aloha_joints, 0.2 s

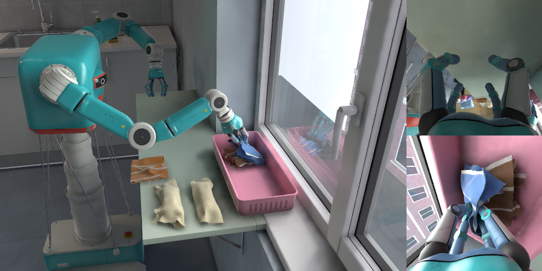R joints 51 19 -5 68 19 -84 -125, 677 -279 76, 51 3 -86, -64 68 -36, 4, tips 0 -10 125, 7 0 128, 0 8 127, -8 0 127. L joints 75 80 -84 125 -81 54 87, 371 246 89, -1 -35 -94, 85 49 -19, 69, tips 0 41 123, 42 0 123, 0 -41 123, -41 0 123. Torso joints 388. Base. Camera 352 -1494 768, 12 88 -47, 99 -14 -1
[1.313, 1.405, -1.467, 2.180, -1.413, 0.948, 1.516, 0.55, 0.000, 0.041, 0.123, 0.042, 0.000, 0.123, 0.000, -0.041, 0.123, -0.041, 0.000, 0.123, 0.897, 0.330, -0.093, 1.194, 0.332, -1.468, -2.179, 0.04, 0.000, -0.010, 0.125, 0.007, 0.000, 0.128, 0.000, 0.008, 0.127, -0.008, 0.000, 0.127, 0.388, 0.000, 0.000, 0.000]

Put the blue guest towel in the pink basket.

[1.314, 1.405, -1.467, 2.181, -1.413, 0.948, 1.517, 0.55, 0.000, 0.041, 0.123, 0.042, 0.000, 0.123, 0.000, -0.042, 0.123, -0.042, 0.000, 0.123, 0.899, 0.328, -0.099, 1.181, 0.336, -1.502, -2.175, 0.00, 0.000, 0.021, 0.100, -0.039, 0.000, 0.086, 0.000, -0.033, 0.086, 0.037, 0.000, 0.086, 0.388, 0.000, 0.000, 0.000]
